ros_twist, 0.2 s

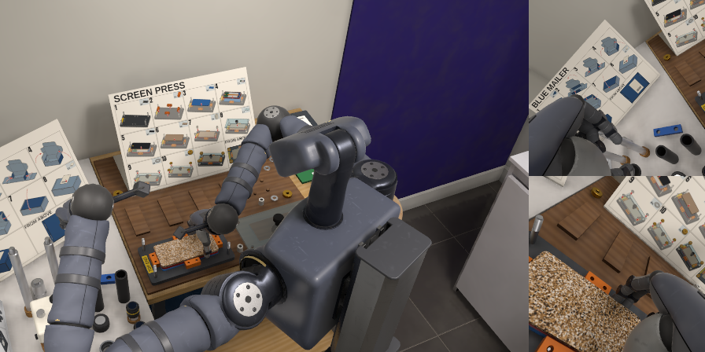R 402 -2 45, 0 -2 -100, 93 -37 1, 69, tips 15 5 125, 24 88 125, 6 88 125, -10 43 56, -22 42 51. L 400 310 321, 0 0 -100, -97 25 0, 14, tips 15 -27 124, 15 -67 125, 6 -43 74, -10 -40 66, -21 -39 60. Base. Camera -383 739 1311, 46 -57 -68, -73 -67 7

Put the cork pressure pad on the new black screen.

right_twist: {linear: {x: 0.001, y: 0.002, z: 0.001}, angular: {x: 0.00, y: 0.00, z: 0.00}}
right_gripper: {position: 0.074}
right_thumb: {thumb_x: -0.004, thumb_y: -0.117, thumb_z: 0.005}
right_index: {index_x: 0.004, index_y: 0.064, index_z: 0.000}
right_middle: {middle_x: 0.002, middle_y: 0.069, middle_z: 0.007}
right_ring: {ring_x: 0.000, ring_y: 0.000, ring_z: 0.000}
right_little: {little_x: 0.000, little_y: 0.000, little_z: 0.000}
left_twist: {linear: {x: 0.000, y: 0.000, z: 0.000}, angular: {x: 0.00, y: 0.00, z: 0.00}}
left_gripper: {position: 0.014}
left_thumb: {thumb_x: 0.000, thumb_y: 0.000, thumb_z: 0.000}
left_index: {index_x: 0.000, index_y: 0.000, index_z: 0.000}
left_middle: {middle_x: 0.000, middle_y: 0.000, middle_z: 0.000}
left_ring: {ring_x: 0.000, ring_y: 0.000, ring_z: 0.000}
left_little: {little_x: 0.000, little_y: 0.000, little_z: 0.000}
cmd_vel: {linear: {x: 0.000, y: 0.000}, angular: {z: 0.00}}
